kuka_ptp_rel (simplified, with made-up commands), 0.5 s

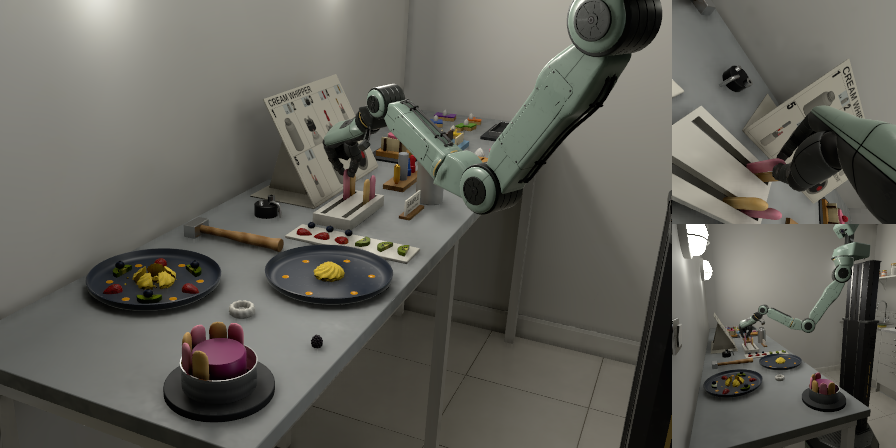R joints 30 26 89 -4 -68 -30, 670 -369 102, 1 -43 -90, 99 -14 8, 0, tips 20 43 149, 22 67 151, 8 51 83, -13 49 73. Torso joints 730. Base. Camera 35 1364 672, 33 -87 -36, -93 -37 3

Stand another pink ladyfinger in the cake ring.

PTP_REL {A1 -1.81, A2 0.97, A3 11.86, A4 3.15, A5 -12.54, A6 -4.12}
SET_middle({middle_x 0.0, middle_y 1.1, middle_z -4.4})
SET_ring({ring_x 0.0, ring_y 1.5, ring_z -3.0})
